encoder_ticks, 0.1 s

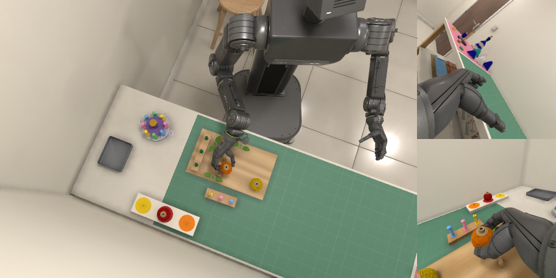R joints -10 13 -9 127 -24 -69 101, 476 -244 85, 69 27 -68, 36 -93 0, 43, tips 12 11 105, 17 66 105, 4 67 105, -10 62 102, -23 63 92. L joints -40 29 9 108 25 22 101, 381 334 77, 76 -64 11, -64 -76 8, 81, tips 13 10 103, 18 -89 104, 3 -89 105, -11 -90 102, -24 -88 86. Torso joints 720. Base. Camera 647 -285 1384, -21 -2 -98, -4 100 -2
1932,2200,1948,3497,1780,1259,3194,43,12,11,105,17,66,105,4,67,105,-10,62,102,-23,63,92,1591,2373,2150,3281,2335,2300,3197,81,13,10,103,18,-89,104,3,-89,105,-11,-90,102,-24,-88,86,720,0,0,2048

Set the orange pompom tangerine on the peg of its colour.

2063,2192,1975,3430,1789,1181,3182,40,12,13,105,17,66,105,4,64,105,-10,62,102,-23,64,92,1591,2373,2150,3282,2336,2299,3197,81,13,10,103,18,-89,104,3,-89,105,-11,-90,102,-24,-88,86,720,0,0,2048
